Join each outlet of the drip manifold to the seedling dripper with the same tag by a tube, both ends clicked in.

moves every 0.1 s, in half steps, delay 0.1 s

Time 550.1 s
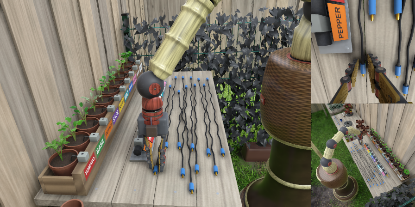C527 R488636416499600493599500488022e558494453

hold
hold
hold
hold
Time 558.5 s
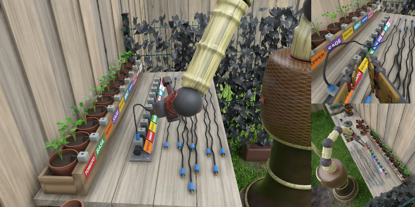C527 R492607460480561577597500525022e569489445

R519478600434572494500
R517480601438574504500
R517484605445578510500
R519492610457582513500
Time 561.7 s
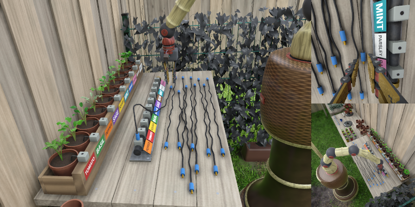C527 R509629581502600507401500516019e570484539

R499528480
R501518488
R496506496500494502500
R490500499500492502500
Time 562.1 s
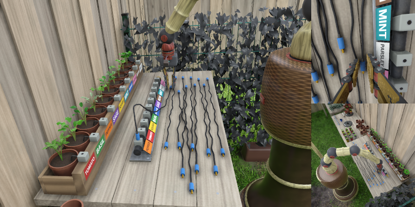C527 R508634578501600507401500513019e569487539

R492500499500494500500
R498504500
R502510498
R500514498
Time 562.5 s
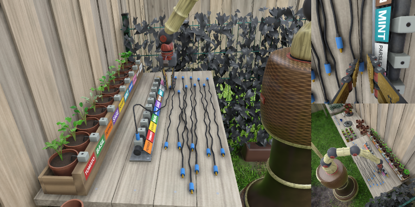C527 R507635578502600507401501511019e568489539

hold
R500502500
Re504514500
hold
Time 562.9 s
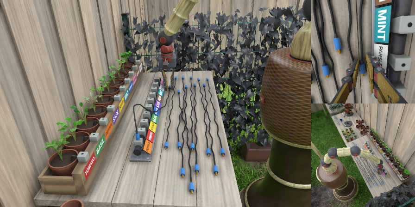C527 R506636578501600507401500511019e568490539

hold
hold
hold
hold
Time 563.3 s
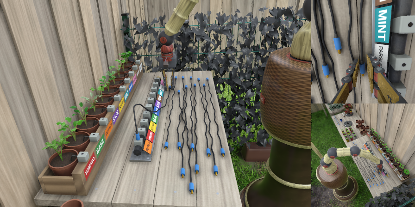C527 R506636578501600507401500511019e568490539

R504500498502500500481
hold
hold
hold
R504500498
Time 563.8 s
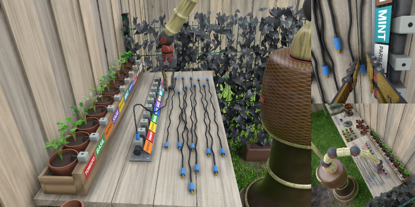C527 R506637578500600507401499511014e568490539

hold
hold
hold
hold
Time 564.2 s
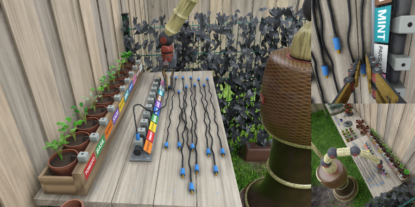C527 R506637578500600507401500511012e568490539

hold
R504494498
R504484498
R500462494496502500500
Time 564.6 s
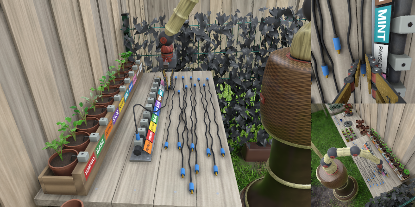C527 R506636578501600507401500511012e568489539

R495436484492504501500
R490414471488508501500
R483396459482510503500
R477386448476514502500
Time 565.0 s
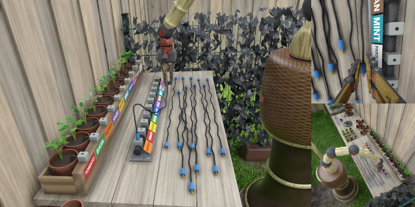C527 R505623574500600501401500515012e572479536

R472384442472516504500
R470382440470516506500
R472382438469518508500
R472380438469518508500
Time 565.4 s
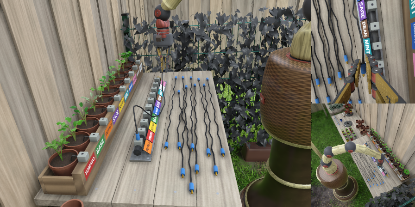C527 R499599563495598483403500525012e577467533

R470380438469516510500
R462384439469516510500
R452394441469518510500
R436406442471518512500
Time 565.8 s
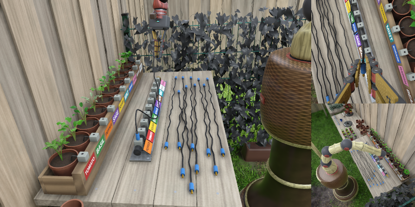C527 R492576550485592464407500537012e582459531

R418418444471516514500
R408428444471518514500
R404438441471518516500
R414454432473518516500
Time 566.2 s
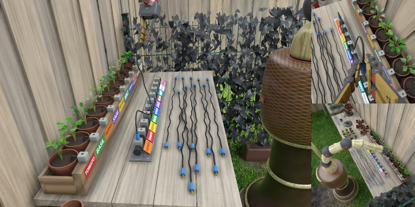C527 R474560539472582450413500549012e578461530

R435476417475518518500
R459498401475518520500
R480520388475518520500
R492536379477518518500
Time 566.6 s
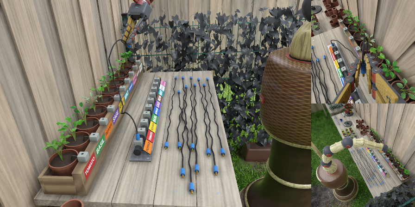C527 R461557521456567440419499559012e578461524

R496546377477518518500
R498548376479518521500
R498548378479518521500
R500546378479518521500
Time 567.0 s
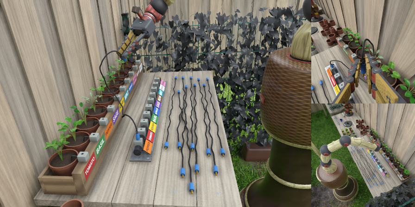C527 R460567496440550438427499569012e578465514

R500546378478518523500
R500552384480518523500
R499556394480518523500
R498566410482518523500
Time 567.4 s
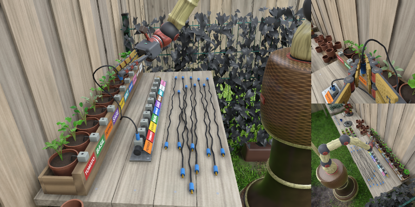C527 R459577471426531440437499577012e575476503

R497576430482518525500
R489578451484516523500
R478570470489514519500
R465550488491510513500
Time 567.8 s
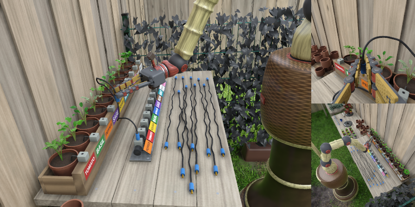C527 R456593457416512447446499584012e567497494

R454532501495506508500
R451516509498502504500
R455506513
R467502512
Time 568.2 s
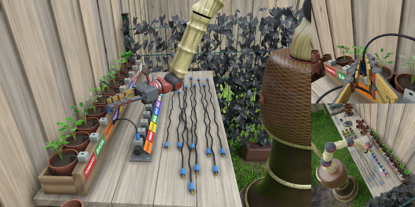C527 R446599457414506449449499586012e561507493

R478496506
R490496503
hold
Re510524501
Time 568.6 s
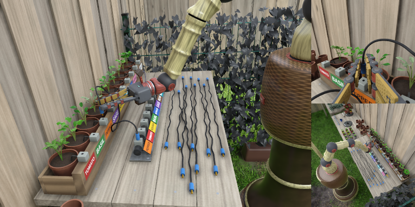C527 R442600458414506449449499586012e560508494

Re510524501
hold
hold
R502502502
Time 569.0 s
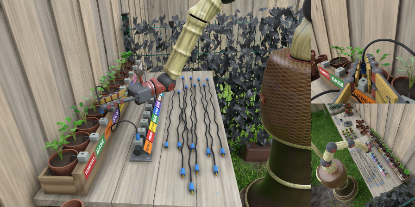C527 R442600458414506449449499586012e561509494

R502506500500500502500
R504512500
R504514500
R504514502
